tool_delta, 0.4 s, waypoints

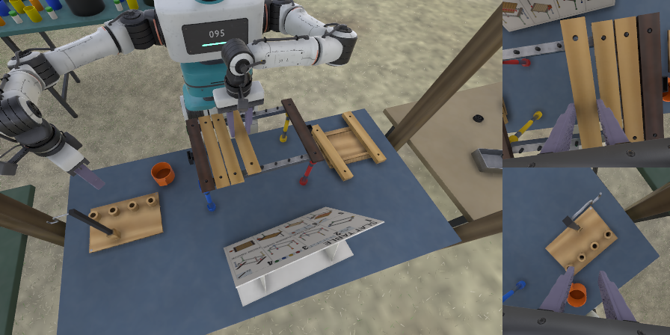R -434 602 307, 0 100 1, -84 -1 54, 46. L -21 595 483, 1 100 0, -95 1 -30, 40. Base. Camera 854, 2 86 50, 100 -3 0

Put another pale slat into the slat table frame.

R500500499 L501507501499500500494 B500500500
